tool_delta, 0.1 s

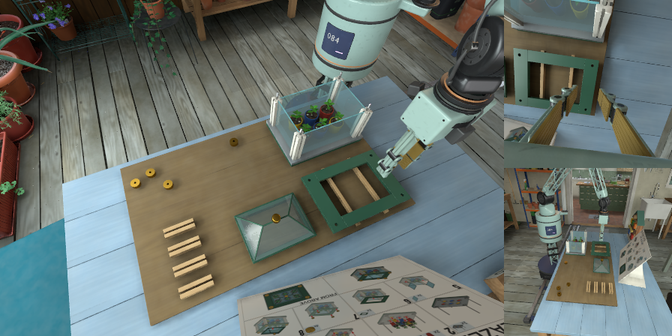R 378 587 354, -1 100 -1, 92 2 40, 56. Base. Camera 680, -1 86 50, 100 1 0

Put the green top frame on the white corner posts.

R500501507498500500500 B500500500
